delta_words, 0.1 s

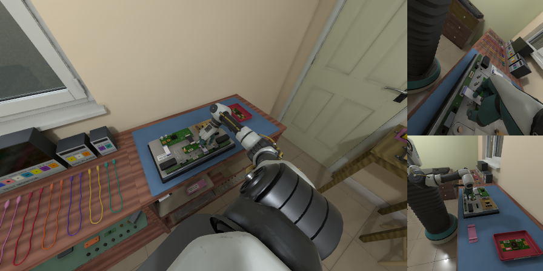R 20 629 525, -2 100 -1, -86 -2 -51, 16, tips 14 24 124, 15 68 125, 7 43 74, -10 40 66, -21 40 59. Base. Head -46 46. Camera 713, 0 72 69, 100 0 0

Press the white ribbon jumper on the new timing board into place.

R right 2 up 5 away 1 tipright 1 open 2t500500500i500503501m500500500l500500500 B500500500
